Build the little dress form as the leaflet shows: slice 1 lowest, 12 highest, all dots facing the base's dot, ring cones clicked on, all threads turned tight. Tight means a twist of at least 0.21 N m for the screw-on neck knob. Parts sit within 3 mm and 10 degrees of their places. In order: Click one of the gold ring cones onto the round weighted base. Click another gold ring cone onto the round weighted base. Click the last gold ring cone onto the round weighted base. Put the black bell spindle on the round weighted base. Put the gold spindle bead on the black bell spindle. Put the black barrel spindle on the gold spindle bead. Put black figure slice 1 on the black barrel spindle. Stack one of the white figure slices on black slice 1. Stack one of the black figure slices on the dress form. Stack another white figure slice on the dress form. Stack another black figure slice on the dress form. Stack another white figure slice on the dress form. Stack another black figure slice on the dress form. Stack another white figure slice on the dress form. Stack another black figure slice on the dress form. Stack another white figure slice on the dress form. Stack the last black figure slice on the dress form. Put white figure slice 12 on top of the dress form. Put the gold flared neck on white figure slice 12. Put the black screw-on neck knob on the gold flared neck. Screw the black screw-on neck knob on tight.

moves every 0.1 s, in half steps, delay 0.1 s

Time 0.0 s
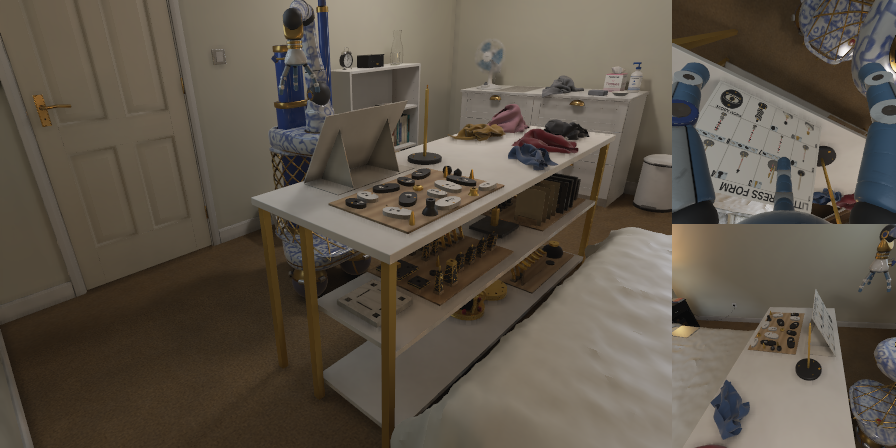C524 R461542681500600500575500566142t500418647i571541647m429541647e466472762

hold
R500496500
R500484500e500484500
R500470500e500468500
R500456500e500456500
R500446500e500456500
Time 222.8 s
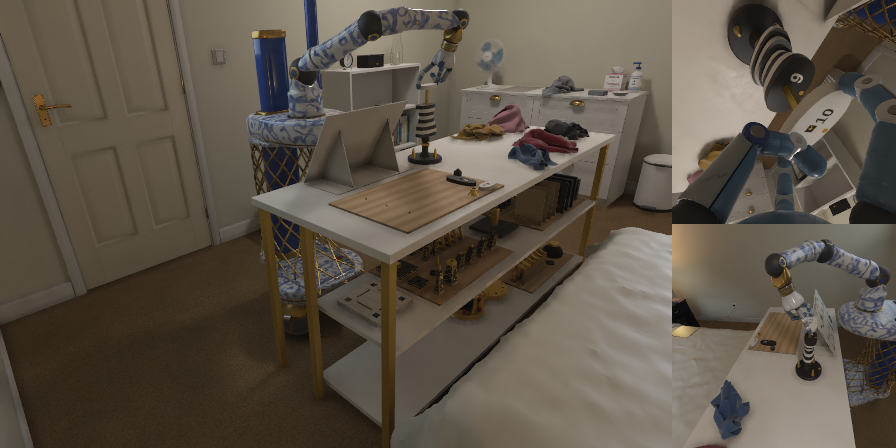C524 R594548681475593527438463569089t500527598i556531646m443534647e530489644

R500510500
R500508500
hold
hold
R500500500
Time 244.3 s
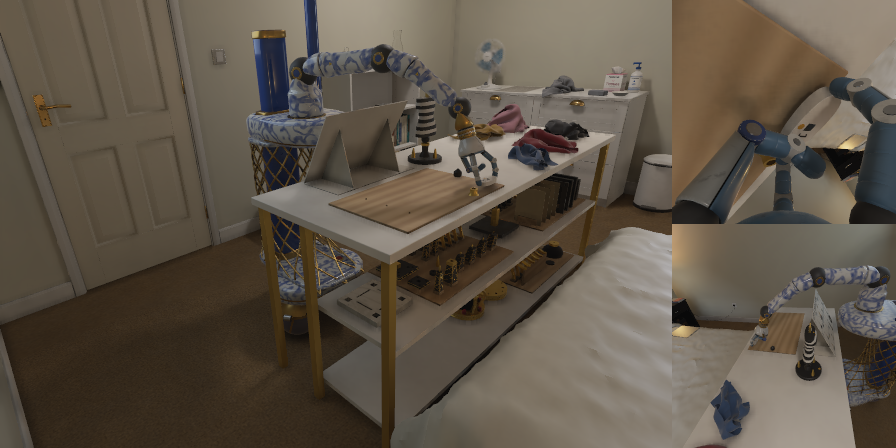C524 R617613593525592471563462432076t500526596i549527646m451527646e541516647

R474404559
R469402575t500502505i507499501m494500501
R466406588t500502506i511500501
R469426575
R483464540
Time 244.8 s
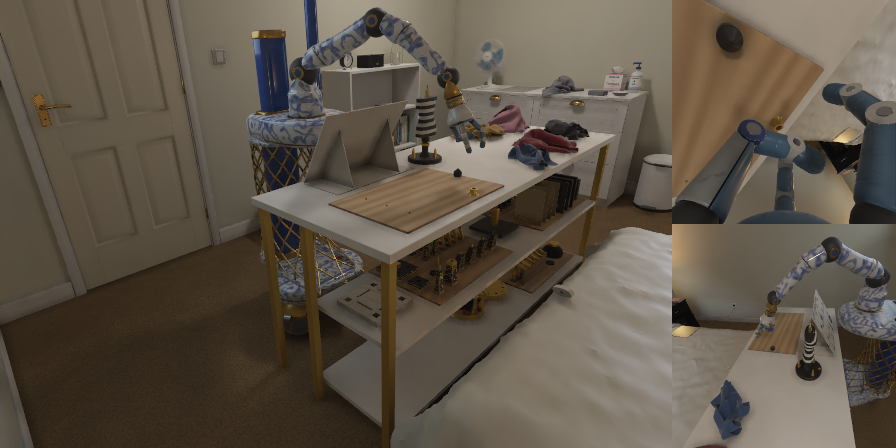C524 R609589610526592471562461432069t500528601i543526647m458526647e536486659

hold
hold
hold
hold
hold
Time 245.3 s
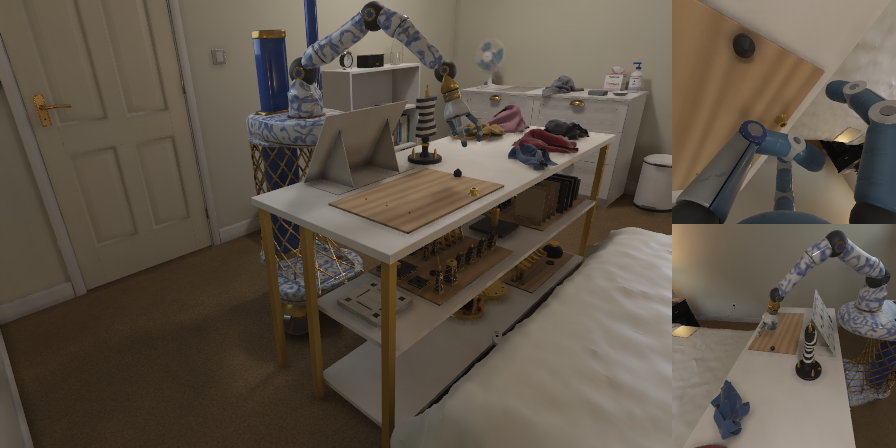C524 R608587613525592471563462432072t500528602i545526646m455526647e534481662

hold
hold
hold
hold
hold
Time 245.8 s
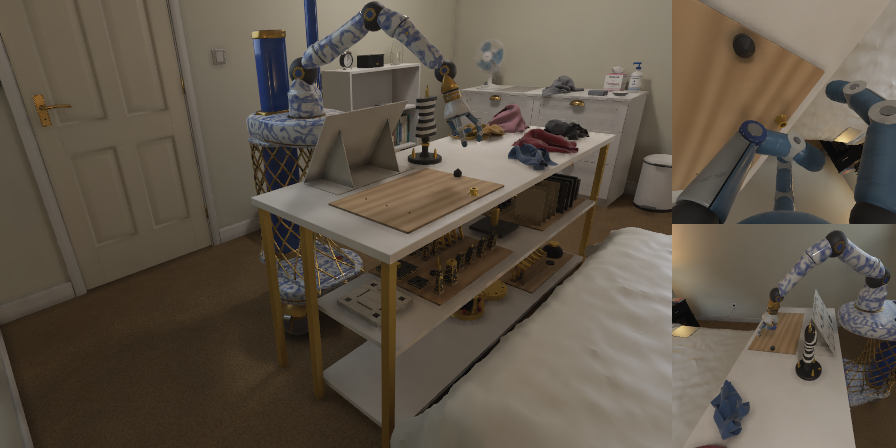C524 R608587613525592471563462432072t500528602i545526646m455526647e534481662

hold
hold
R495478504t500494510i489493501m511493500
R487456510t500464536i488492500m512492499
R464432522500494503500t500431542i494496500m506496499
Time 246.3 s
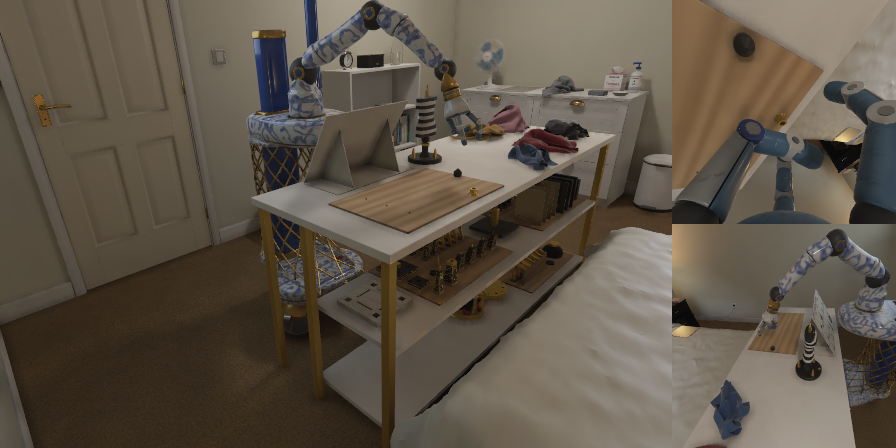C524 R608584613525592471562462432063t500525608i541524647m460524647e533480663

R441420531499486506500t500435531i504502500m496502500
R419414538497476510500t500457511i506504500
R404414542495466514500t500482502m495503500
R396418545495458516500t500493500
R395418546494454519500
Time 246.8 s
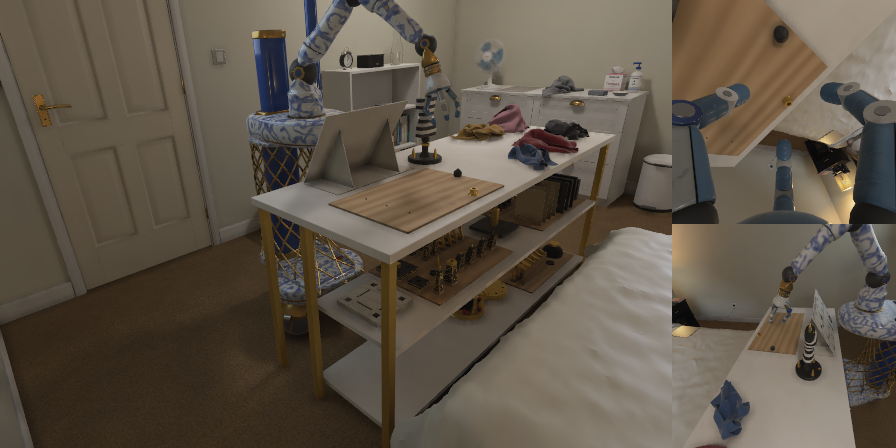C524 R589563622525593474577464447078t500454647i541524647m459524647e517461668

R396420548492452519500
R396420548489452518500
R393420547489454518500
R394424549489458516500
R400432550491466512500
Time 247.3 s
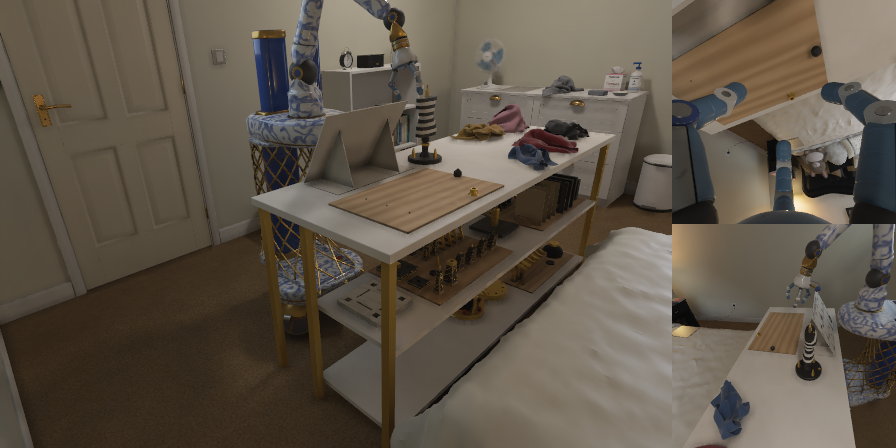C524 R562543634523594475595473487080t500452646i541524647m459524646e486444678

R408442551493474510500
R429462545496484508500
R453482537499492506500
R477496522
hold
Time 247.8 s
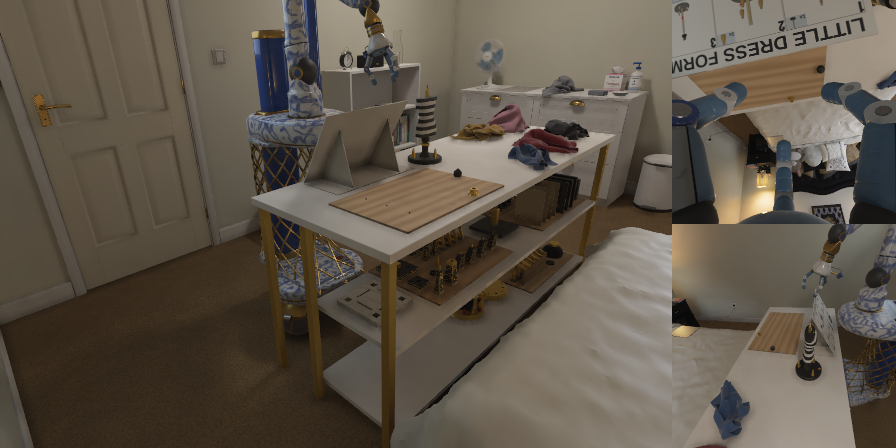C524 R543532645523594474597477504080t500452646i541524647m458524646e460442689

hold
hold
hold
hold
B496501500
B488503500
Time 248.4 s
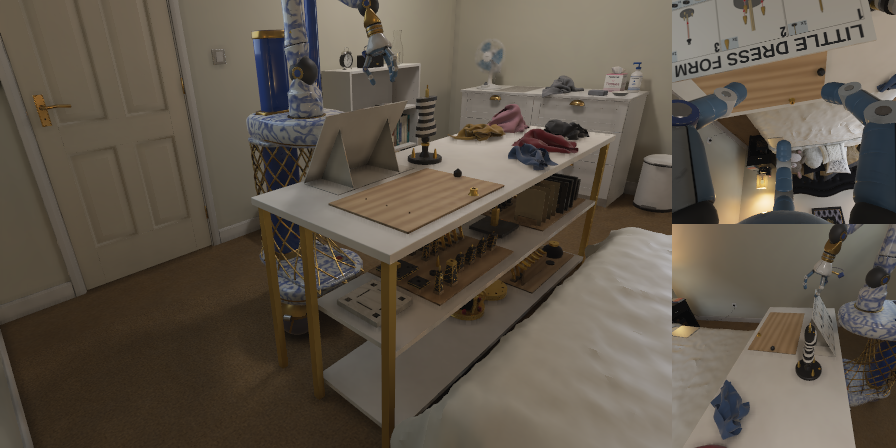C524 R543533646522594474598478504080t500452646i541524647m458524646e459442689

B479506500
B471509500
B464511501
B457513501
B451514501
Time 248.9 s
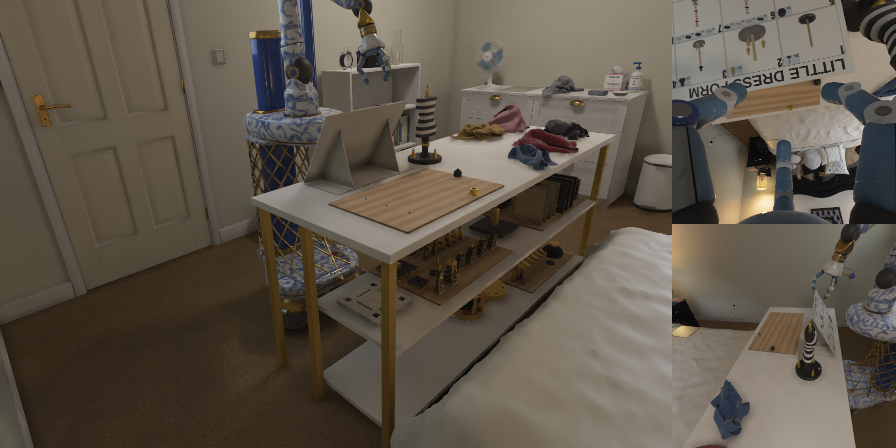C524 R537533659522594475598478504080t500452646i541524647m458524646e454442700

B447516500
B444516501
B442517501
B442517501
B443517500
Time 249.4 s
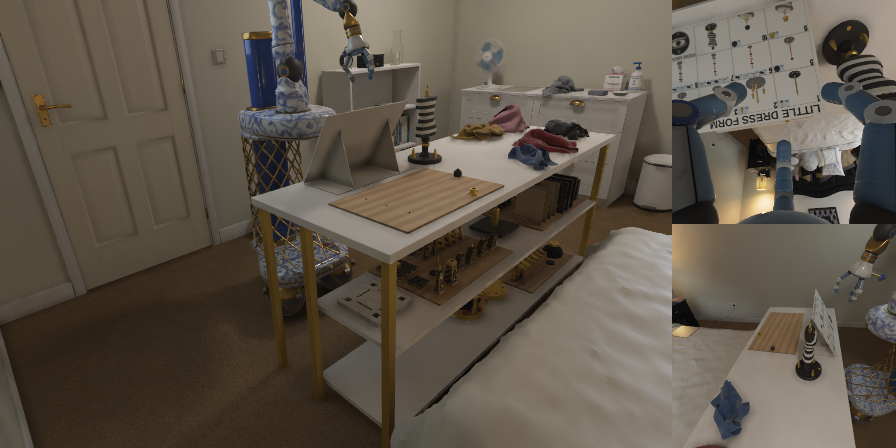C524 R525533686522594475598478505080t500452646i541524647m458524646e442442726

B446516500
B450515501
B455513501
B461511501
B469509500
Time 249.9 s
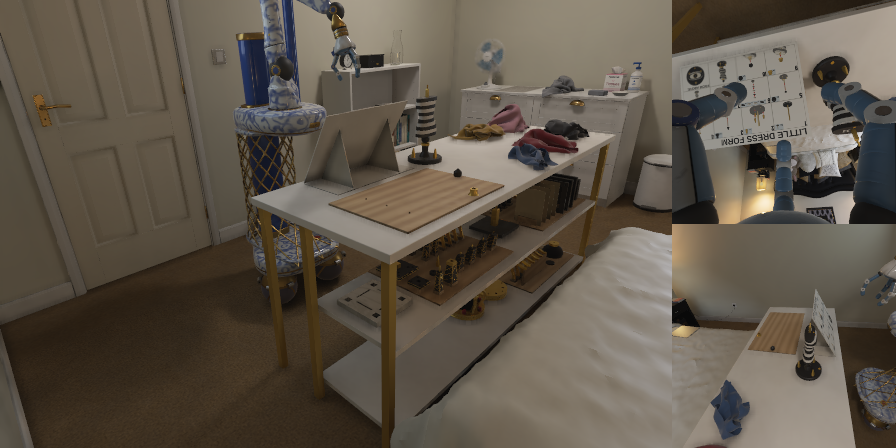C524 R513532711522594474597478505080t500452646i541524647m458524646e430442752

B477507500
B485504500
hold
hold
hold
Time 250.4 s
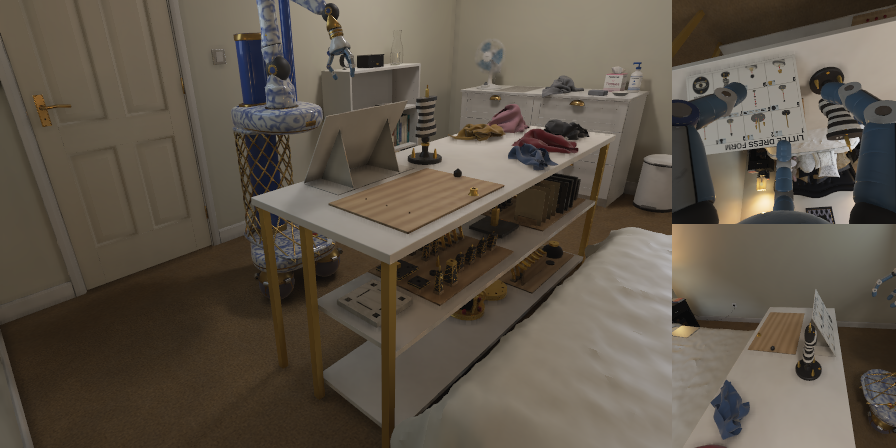C524 R509532719522594474597478505080t500452646i541524647m458524646e425442762

hold
hold
hold
hold
R500502500
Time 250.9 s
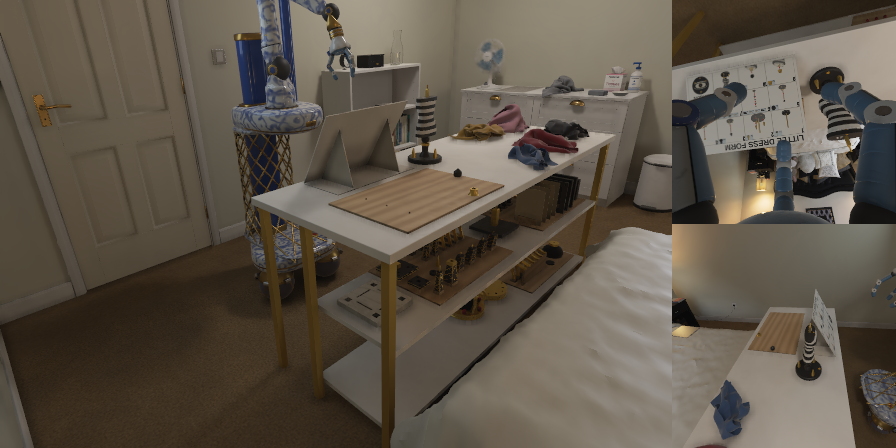C524 R510533719522594475598478505080t500452646i541524647m458524646e425442762

R500506500e500506500
R500512500e500514500
R500520500e498522501
R500526500e500528500
R500534500e500534500
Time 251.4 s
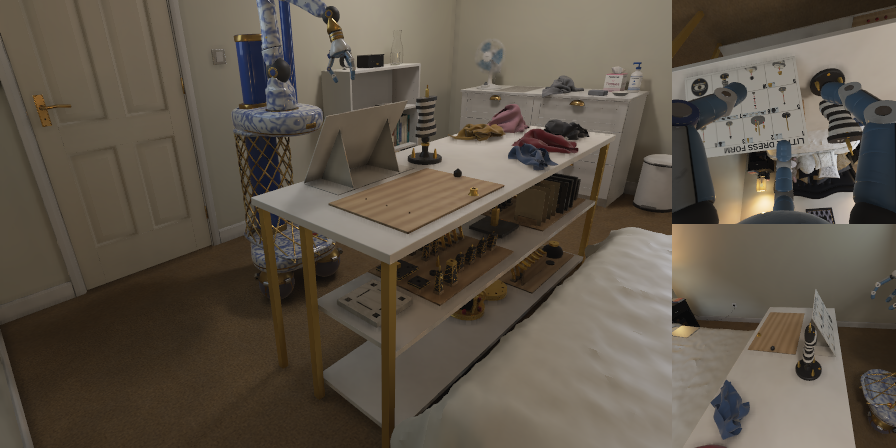C524 R510536719522594475598478505080t500452646i541524647m458524646e426444762

R500538500e500540500
R500544500e500542500
R500550500e503544498
R500552500e503544498
R500548500e502544499
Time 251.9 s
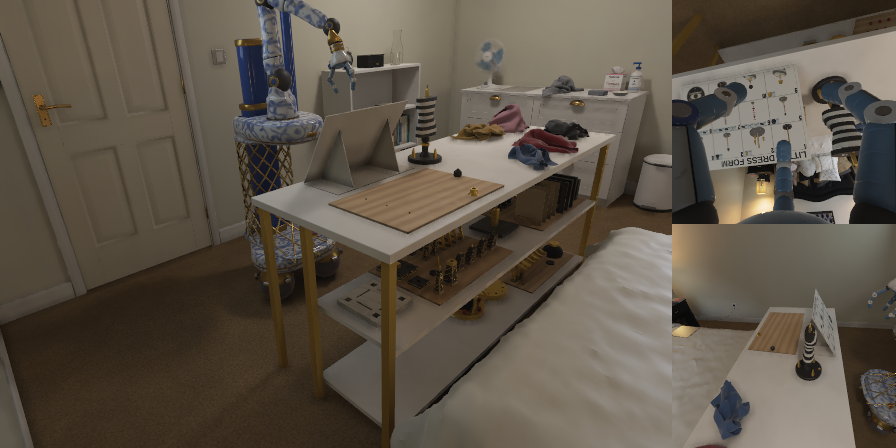C524 R510548719522594475598478505080t500452646i541524647m458524646e426454762

R500544500e500542500
R500542500e500542500
R500542500e500542500
R500540500e498542501
R499542498e498542501
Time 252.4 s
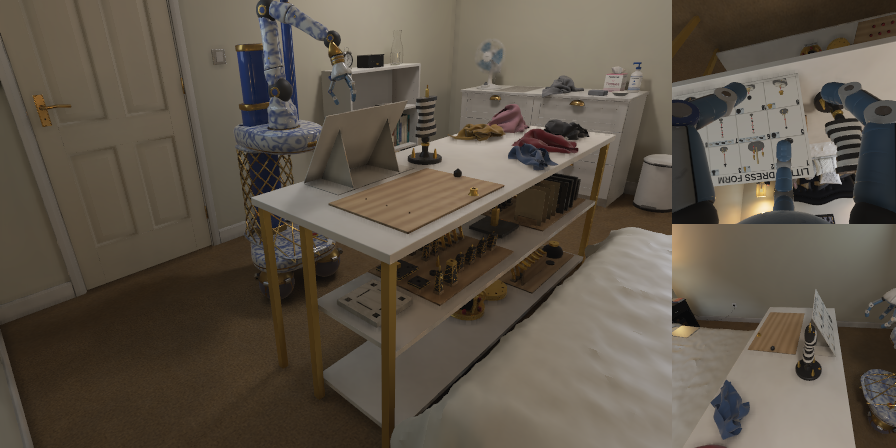C524 R510559719522594475598478505080t500452646i541524647m458524646e426466761

R499540498e498544501
R500542500e500544500
R500540500e500544500
R500544500e500544500
R500544500e500544500
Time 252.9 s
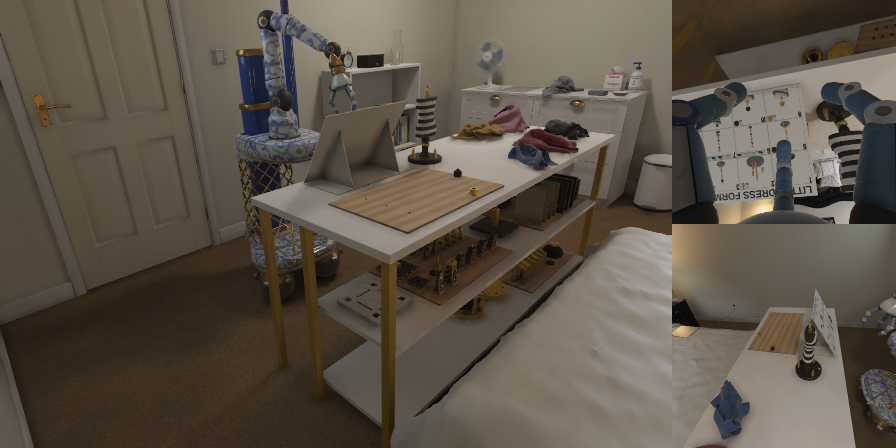C524 R510570719522594475598478505080t500452646i541524647m458524646e426477762

R500546500e500544500
R500544500e500544500
R500542500e498544501
R500544500e500544500
R500544500e500544500
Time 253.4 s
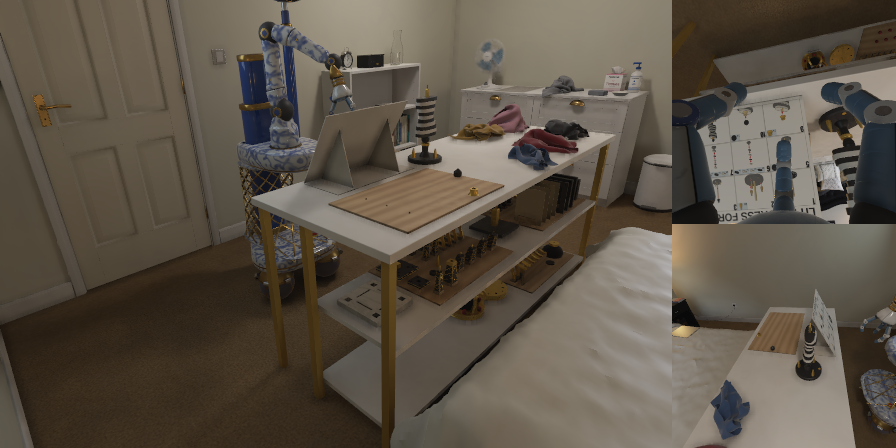C524 R510582719522594475597478505080t500452646i541524647m458524646e426488762

R500542500e500544500
R500542500e500544500
R500544500e500544500
R500542500e498544501
R500542500e500544500
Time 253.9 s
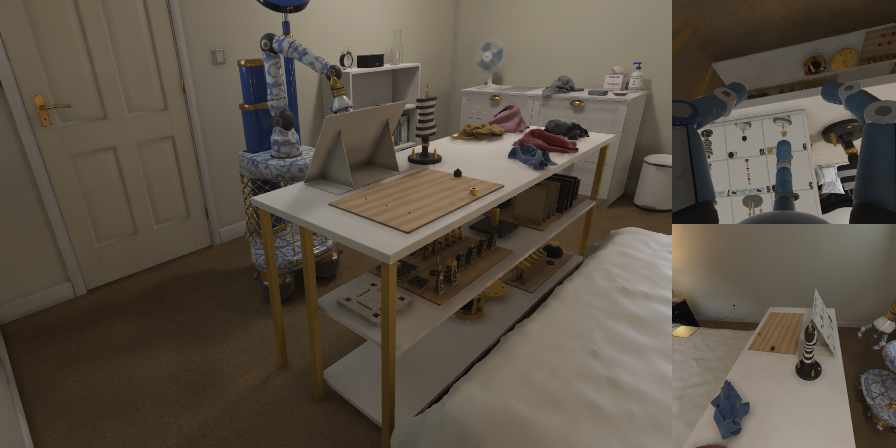C524 R510593719522594475598478505080t500452646i541524647m458524646e426500762

R500542500e500544500
R500544500e500544500
R500544500e500544500
R499544498e500544500
R499544498e500544500
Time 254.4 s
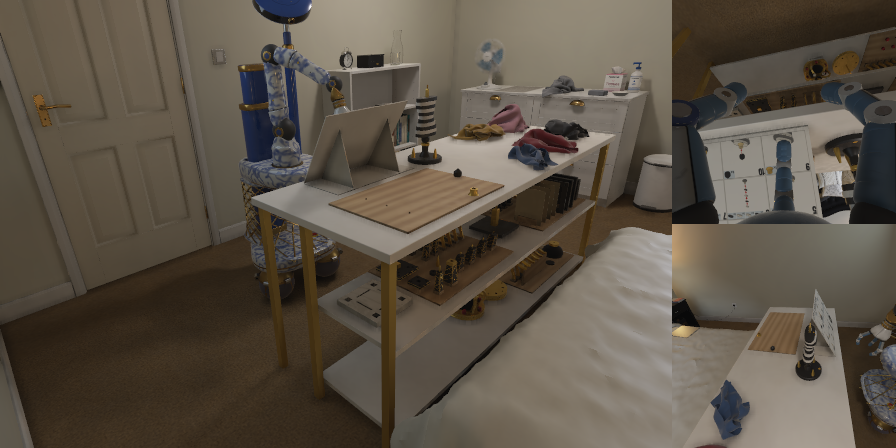C524 R510605719522594475598478505080t500452646i541524647m458524646e426511762

R500542500e500544500
R500544500e500544500
R500544500e500544500
R500544500e500544500
R500542500e500544500
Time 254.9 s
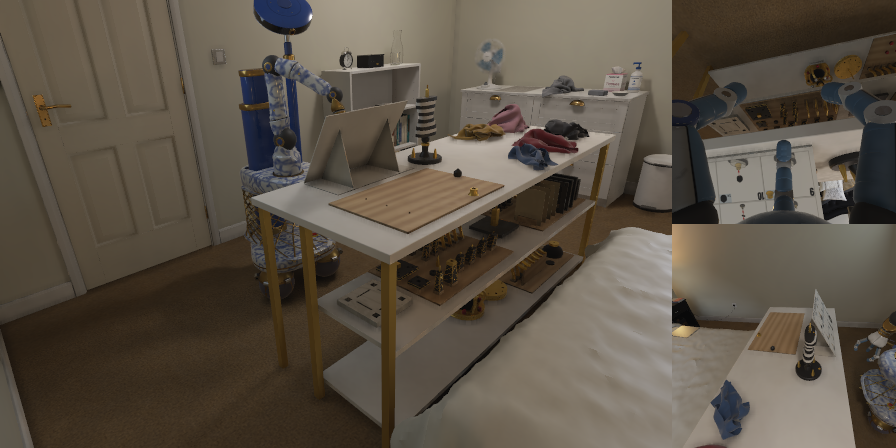C524 R510616719522594475598478505080t500452646i541524647m458524646e426523762

R500542500e500544500
R500544500e500544500
R500542500e500544500
R500538500e498544501
R500532500e494544502
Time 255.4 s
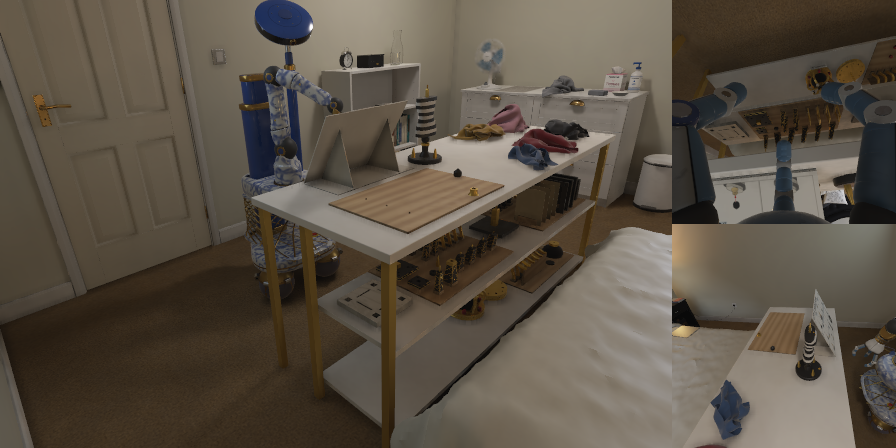C524 R510627719522594475598478505080t500452646i541524647m458524646e426534762

R500526500e496536501
R500518500e497522500
R500512500e500510500
hold
hold
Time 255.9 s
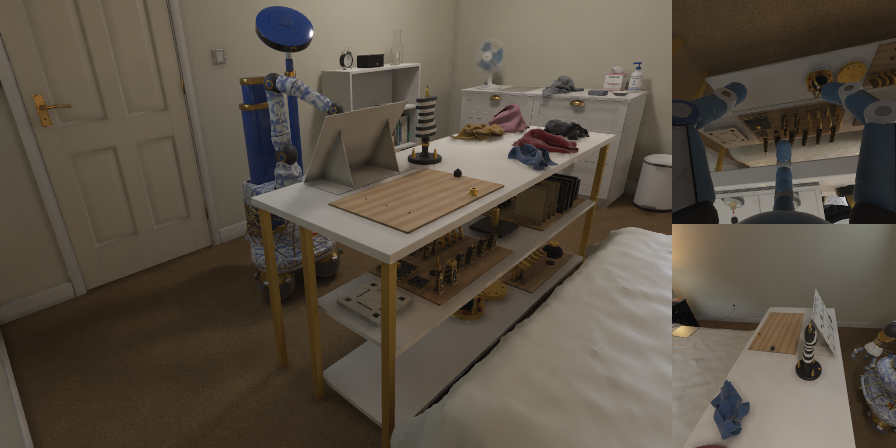C524 R510632719522594475597478505080t500452646i541524647m458524646e425542762

hold
R500504500
R500514500e500512500
R500526500e498528501
R500538500e498542501
R500546500e500544500
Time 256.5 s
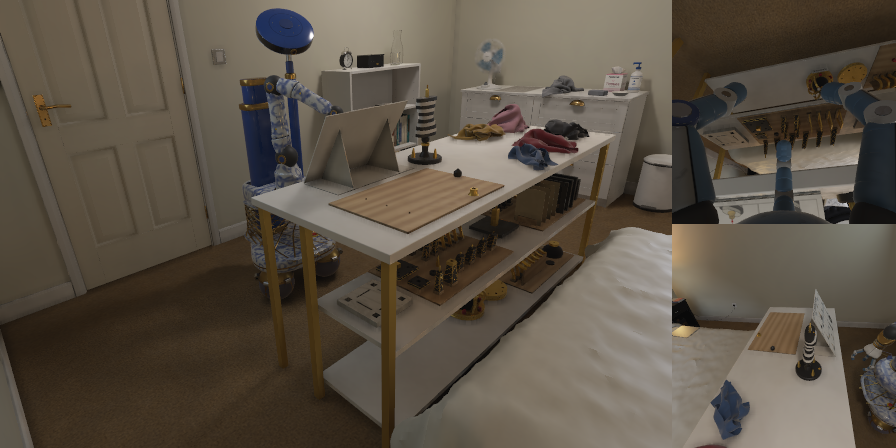C524 R510636719522594475598478505080t500452646i541524647m458524646e426544762

R500556500e506544498
R500552500e503542498
R500546500e500542500
R500542500e498542501
R500544500e500544500
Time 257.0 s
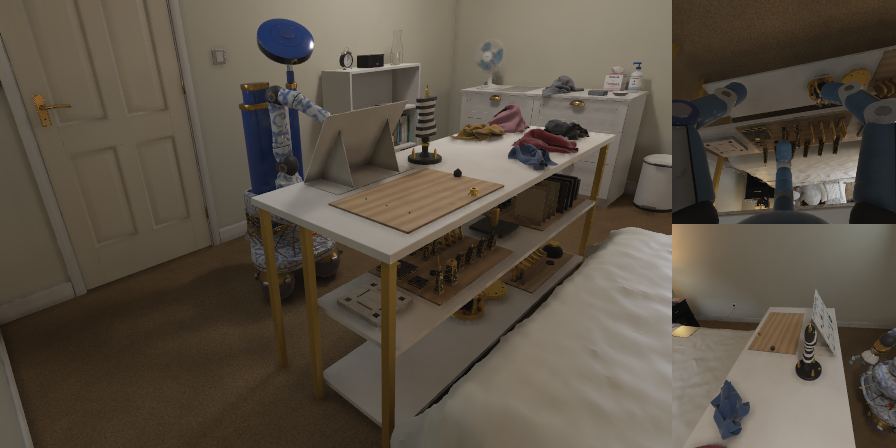C524 R510649719522594475597478505080t500452646i541524647m458524646e426556762

R499542498e500544500
R500542500e500544500
R500542500e500544500
R500542500e498544501
R500542500e498544501
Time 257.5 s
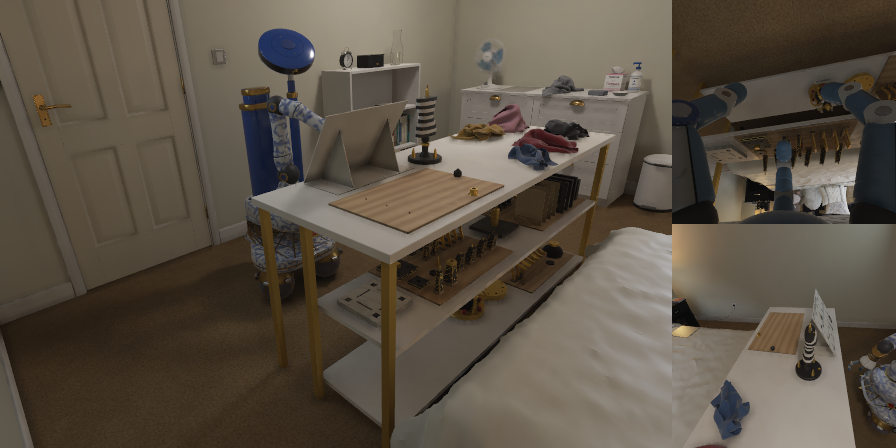C524 R510661719522594475598478505080t500452646i541524647m458524646e426567762

R500544500e500544500
R500544500e500544500
R500542500e500544500
R500534500e496544501
R500524500e494536502
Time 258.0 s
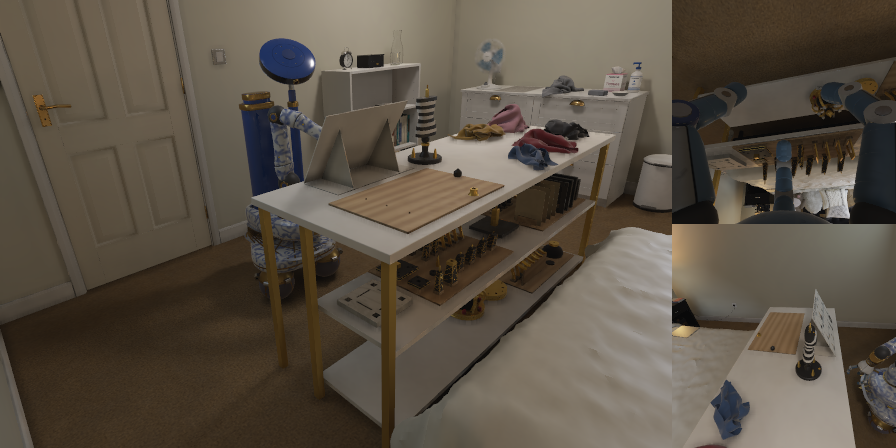C524 R510672719522594475598478505080t500452646i541524647m458524646e426579762

hold
hold
hold
hold
hold
R483502500501494502500
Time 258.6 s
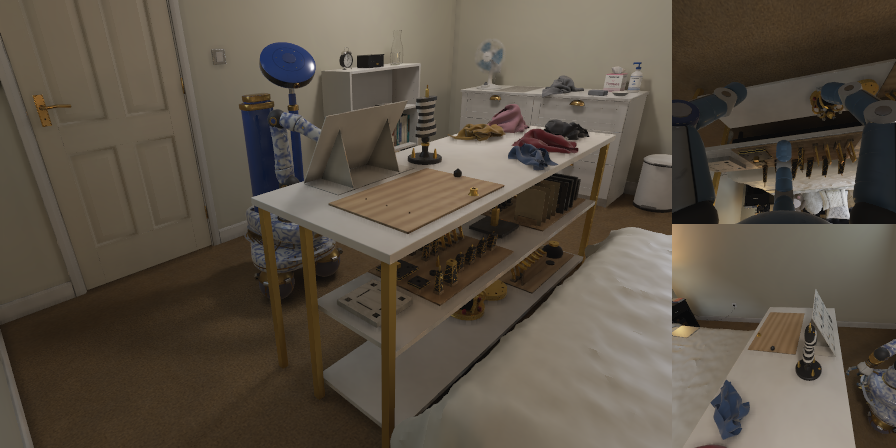C524 R510674719522594475597478505080t500452646i541524647m458524646e426583762

R463504500504488505500
R442506493507474512500
R429508485509460518500
R420506480508450524500
R417504479506448525500
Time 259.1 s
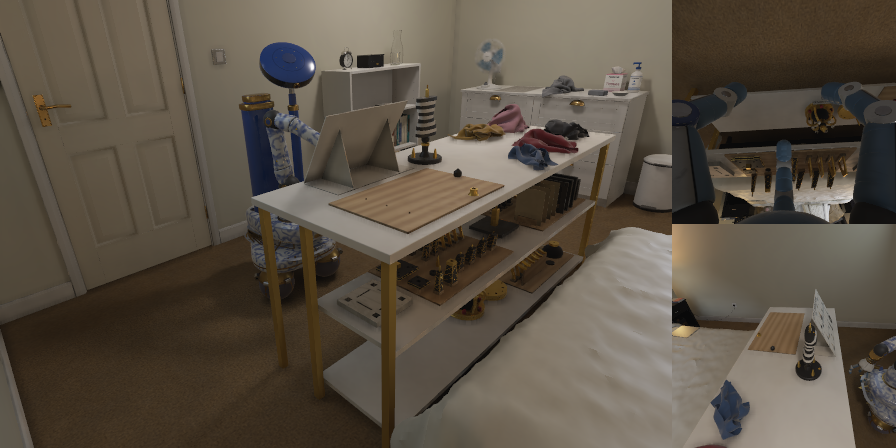C524 R499675718519597482596485521080t500452646i541524647m458524646e419584763

R430500487506462521500
R449498495502478513500
R472498499500490507500
hold
hold
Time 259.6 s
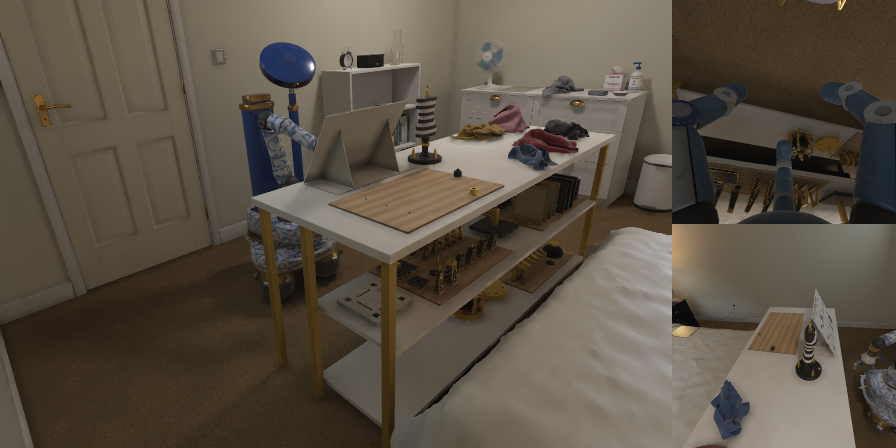C524 R483675715510599490587496548080t500452646i541524647m458524646e413585763

hold
B500499500
B500494500
B501487500
R499500498 B501480500
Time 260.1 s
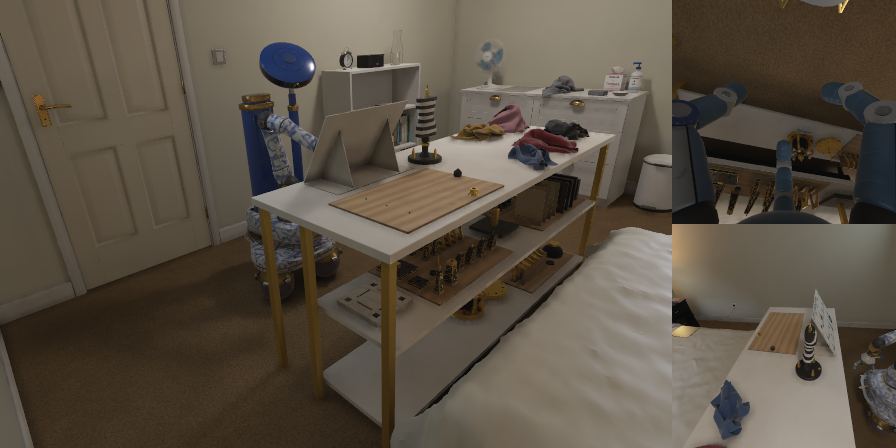C524 R483675715509599490587497548080t500452646i541524647m458524646e412585763

B502474500
B503467500
B504461500
B503455500
B504450500
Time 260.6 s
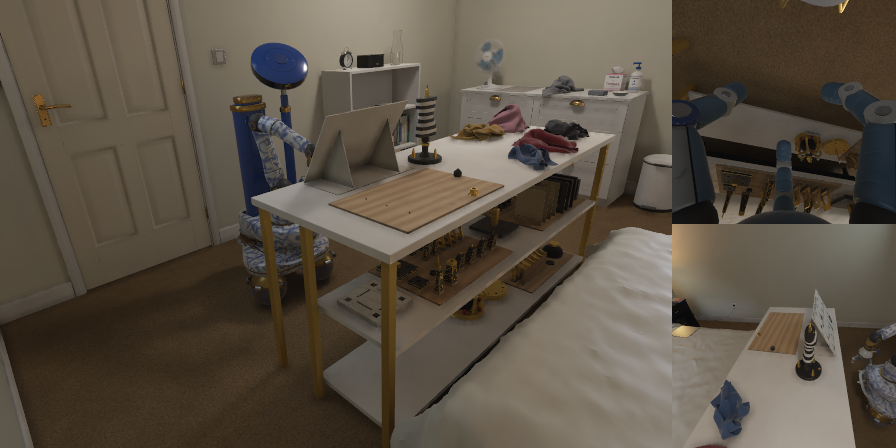C524 R472675704509599490587497548080t500452646i541524647m458524646e402585752

B504444501
B505440501
B505436500
B506432500
B505430500
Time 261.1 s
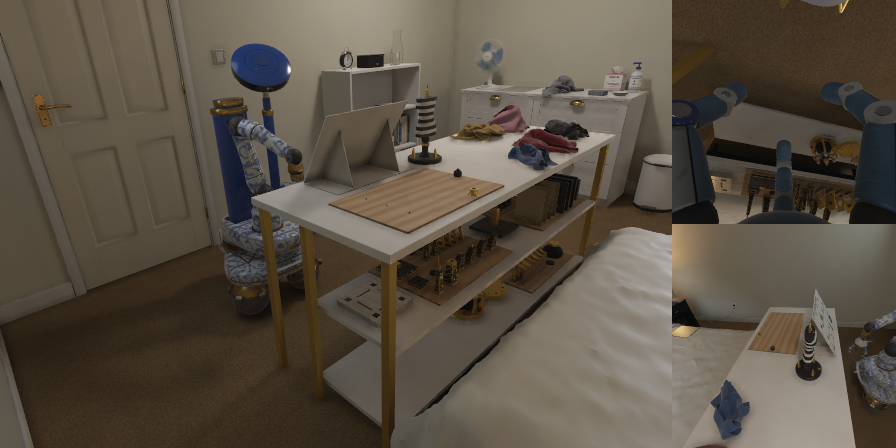C524 R452675683509599490587497548080t500452646i541524647m458524646e382585731

B506428500
B506425500
B506424500
B506425501
B506426501
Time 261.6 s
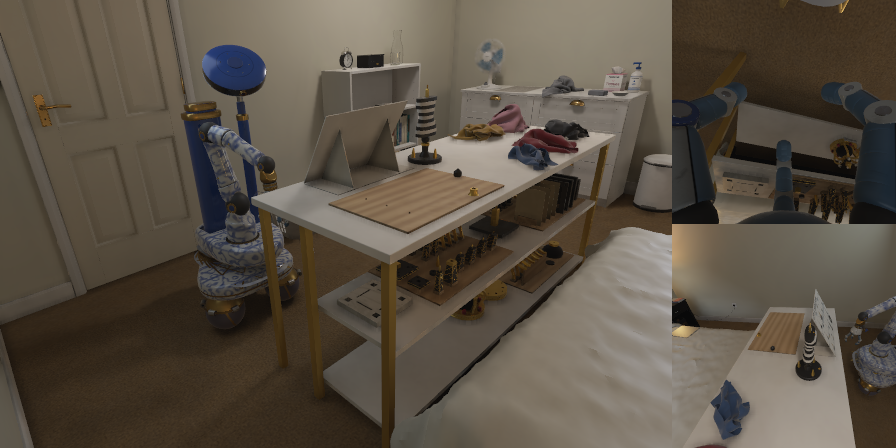C524 R426675656509599490587497549080t500452646i541524647m458524646e356585704

B506427500
B505428500
B506431500
B505434500
B505437500
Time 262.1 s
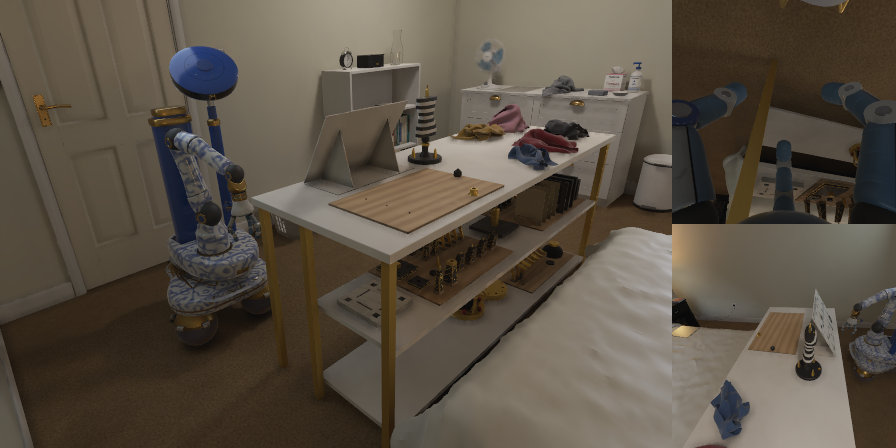C524 R399675629509599490587497549080t500452646i541524647m458524646e329585677

B504442500
B504447500
B504452501
B504457501
B503463500
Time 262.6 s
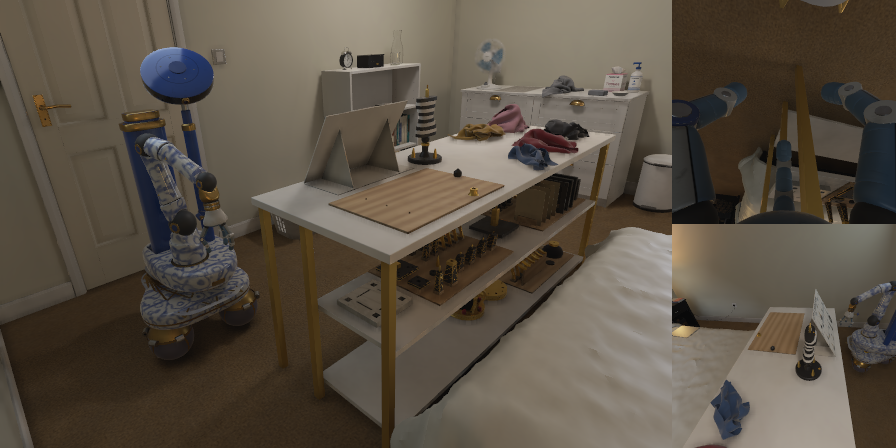C524 R379675608509599490587497549080t500452646i541524647m458524646e309585655

B502470500
B502477500
B502483500
B501490500
B501495500
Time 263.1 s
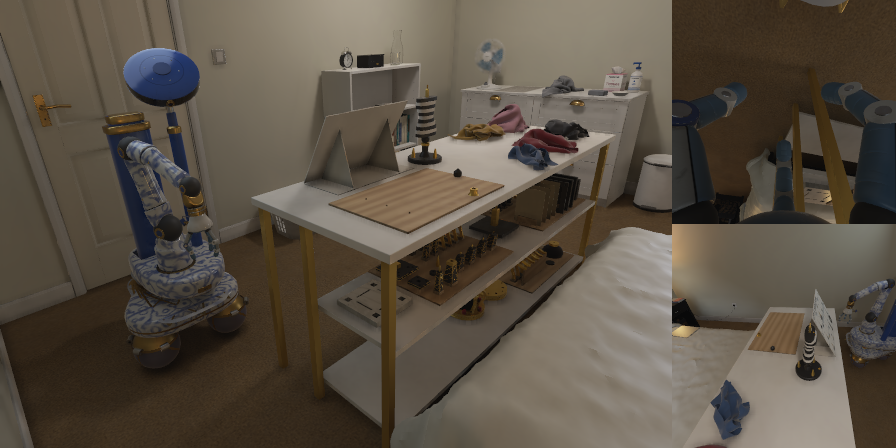C524 R369675597509599490587497549080t500452646i541524647m458524646e299585645

B506495500
B515489500
B524482500
B532476500
B539471500
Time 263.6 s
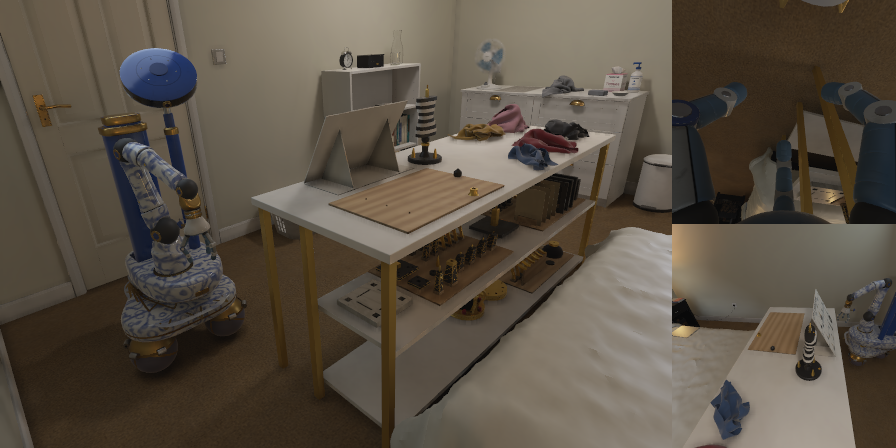C524 R369675589509599490587497549080t500452646i541524647m458524646e299585637

B545466500
B550462500
B554459500
B555457500
B556456500
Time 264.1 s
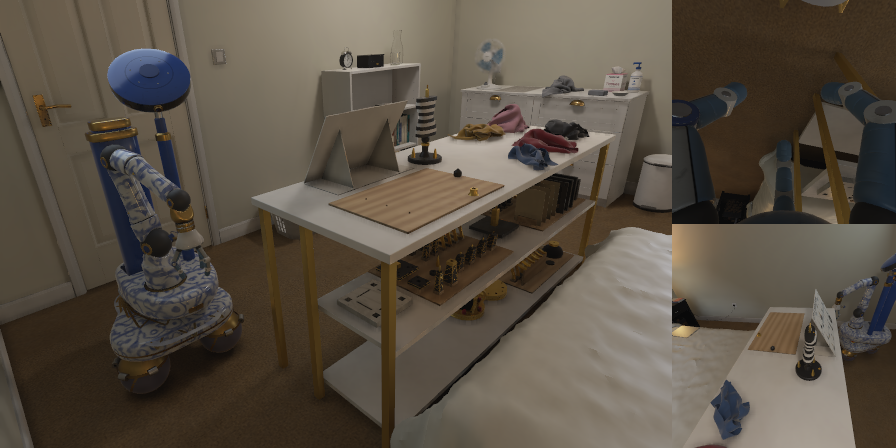C524 R371675560509599490587497549080t500452646i541524647m458524646e301585607

B555458500
B552460500
B547464500
B542468500
B536473500
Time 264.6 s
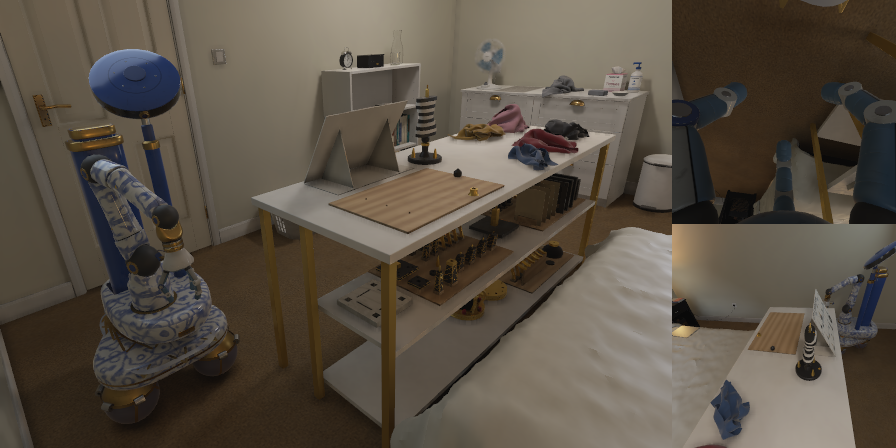C524 R373675525509599490587497549080t500452646i541524647m458524646e303585573

B527479500
B518486500
B510493500
B506498500
B509500500
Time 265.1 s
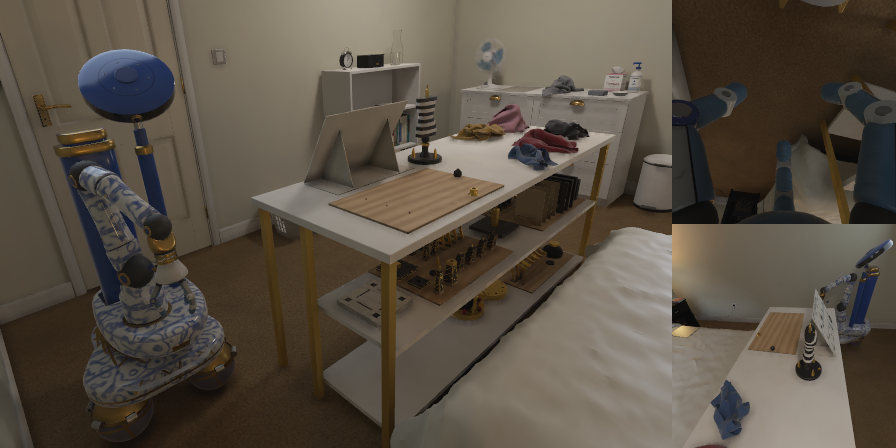C524 R375675509509599490587497549080t500452646i541524647m458524646e305585557

B518500500
B528500500
B536500500
B543500500
B548500500
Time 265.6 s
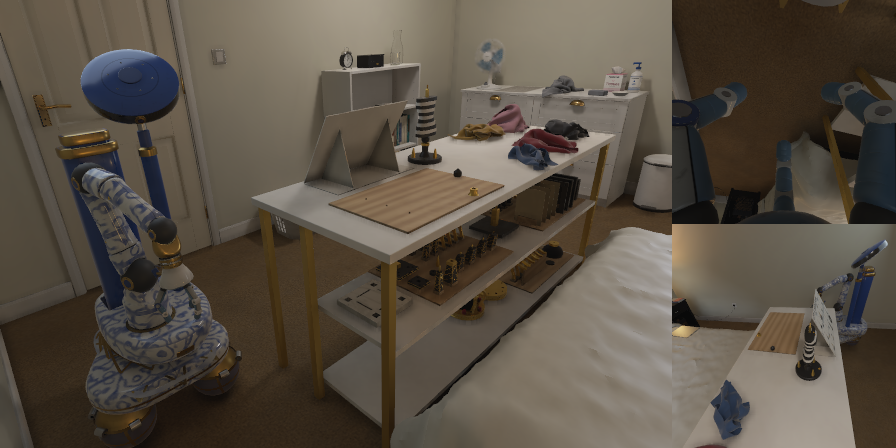C524 R382675501509599490587497549080t500452646i541524647m458524646e312585549

B553500500
B556500500
B558500500
B557500500
B554500500
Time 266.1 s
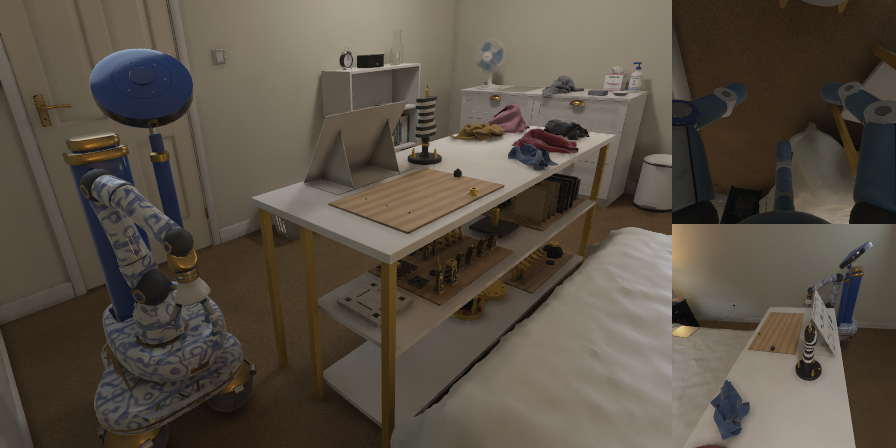C524 R400675480509599490587497549080t500452646i541524647m458524646e330585528

B550500500
B545500500
B539500500
B531500500
B522500500
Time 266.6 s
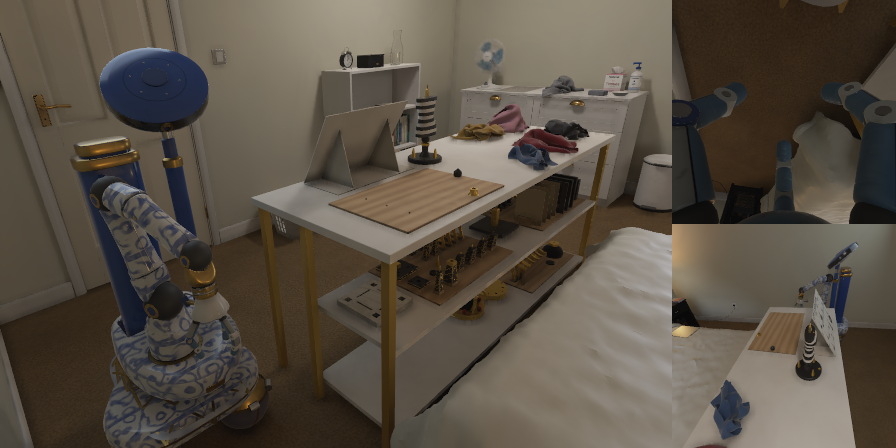C524 R417675462509599490587497549080t500452646i541524647m458524646e347585510

B512501500
hold
hold
hold
hold
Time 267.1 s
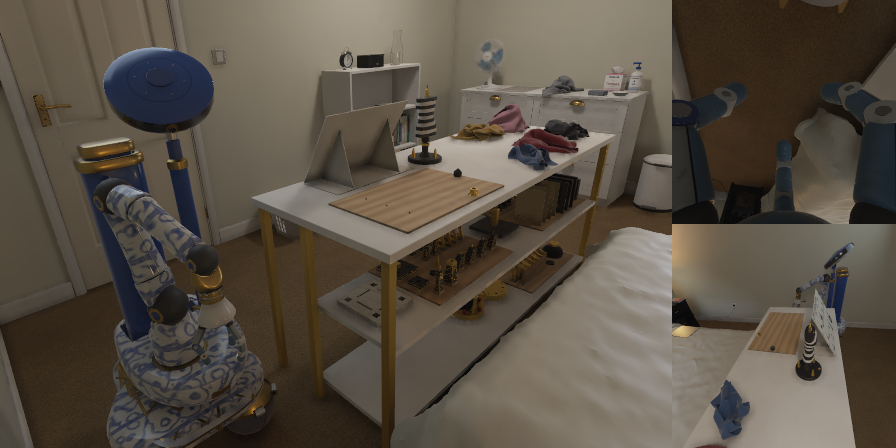C524 R421675458509599490587497549080t500452646i541524647m458524646e351585505

B502500501
B508500506
B518499512
B529499519
B538499525
B545500530
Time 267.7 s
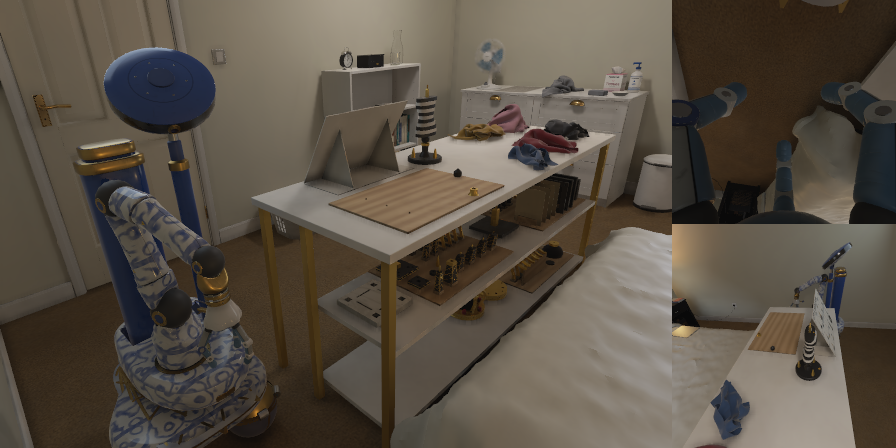C524 R427675454510599490586497551080t500452646i541524647m458524646e355585500

B550500534
B554499537
B555499537
B554499535
B550500533
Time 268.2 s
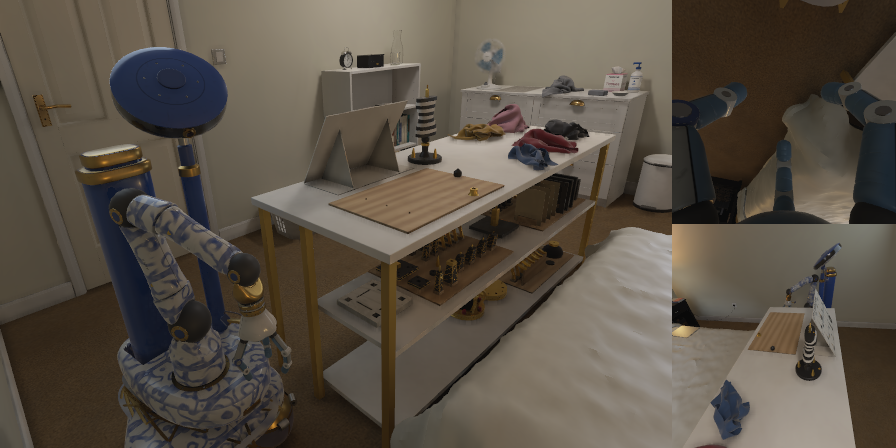C524 R451675444511599492579497562080t500452646i541524647m458524646e375585480

B544499530
B536499525
B527499518
B517500511
B508500506
